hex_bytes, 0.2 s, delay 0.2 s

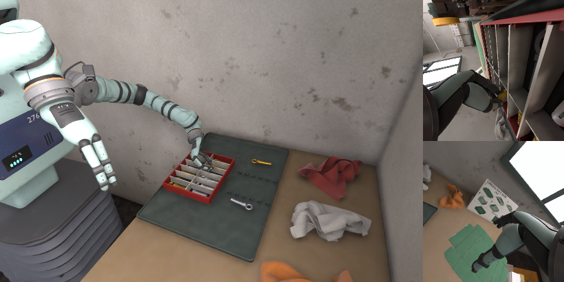R -203 256 316, 0 100 0, 68 0 -73, 81, tips 13 -10 103, 18 89 104, 3 90 105. L -31 590 709, 70 62 -36, 44 4 90, 6, tips 12 -28 105, 19 -47 106, 5 -47 105. Camera 1439, -2 56 83, 100 4 0

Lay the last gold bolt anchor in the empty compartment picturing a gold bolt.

800800800800800800000800800800800800800800800800800800800800800800DAD8008178047FC7EF8028007DF805
